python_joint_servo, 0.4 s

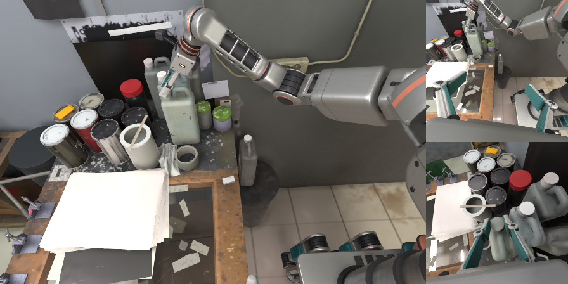R joints 50 41 -2 80 78 -118 35, 696 -588 289, 57 -3 -82, -4 -100 1, 34. L joints 60 33 -32 127 -113 99 -49, 409 36 423, 3 -82 -57, -97 11 -20, 144. Torso joints 326. Camera 516 79 828, 3 -61 -79, -100 3 -6
right.servo_j([0.867, 0.716, -0.031, 1.389, 1.361, -2.058, 0.619])
right.gripper.move(0.034)
left.servo_j([1.050, 0.571, -0.550, 2.211, -1.974, 1.723, -0.859])
left.gripper.move(0.144)
torso.move(0.326)

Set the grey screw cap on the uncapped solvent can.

right.servo_j([0.880, 0.662, -0.101, 1.444, 1.192, -2.143, 1.023])
right.gripper.move(0.023)
left.servo_j([1.051, 0.571, -0.550, 2.210, -1.974, 1.723, -0.859])
